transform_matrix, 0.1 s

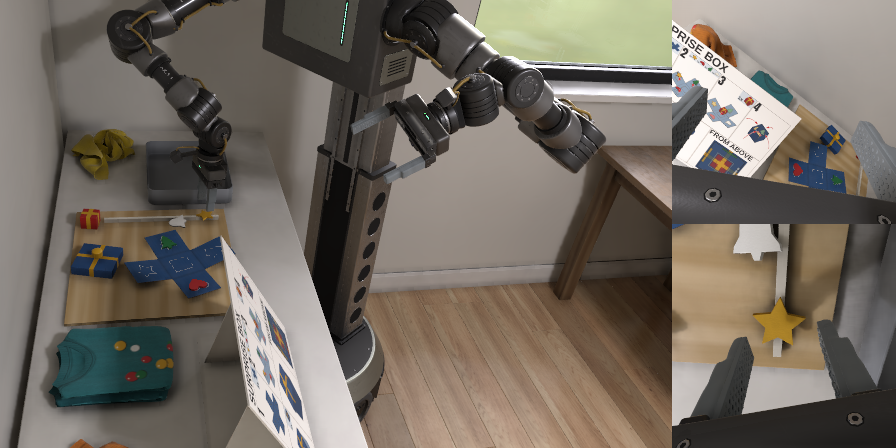R 325 -147 65, 5 -1 -100, -32 -95 0, 50. L 436 413 504, 81 -40 -42, -29 -91 31, 110. Base. Camera 1304 975 1040, -68 -48 -56, -65 75 14
right matrix: 0.947 -0.318 0.050 0.325 -0.318 -0.948 -0.014 -0.147 0.052 -0.003 -0.999 0.065; gripper: 0.050
left matrix: 0.507 -0.286 0.813 0.436 0.132 -0.906 -0.401 0.413 0.852 0.311 -0.421 0.504; gripper: 0.110
base: 0.000 0.000 0.000

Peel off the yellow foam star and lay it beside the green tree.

right matrix: 0.948 -0.315 0.050 0.325 -0.314 -0.949 -0.013 -0.147 0.052 -0.003 -0.999 0.061
left matrix: 0.507 -0.286 0.813 0.436 0.131 -0.907 -0.401 0.413 0.852 0.310 -0.422 0.505
